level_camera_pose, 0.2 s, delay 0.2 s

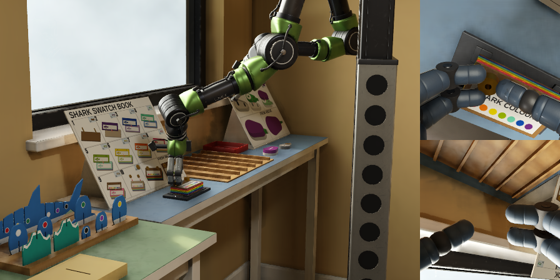R 63 268 2329, -52 85 -5, 21 7 -98, 27, tips 0 -22 129, 12 21 130, -12 22 130. L -97 476 1902, -2 100 -6, 11 6 99, 8, tips 0 14 128, 12 -12 131, -12 -11 131. Base. Camera 1270, 0 18 98, 100 0 0
R516567832448585495521507402027t500500500i500500500m500500500 L476619726498600494511506599008t500500500i500500500m500500500 B500500500

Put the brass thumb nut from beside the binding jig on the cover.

Rt500499500 L476620726498600494511506599013t500504501i500497500m500497500
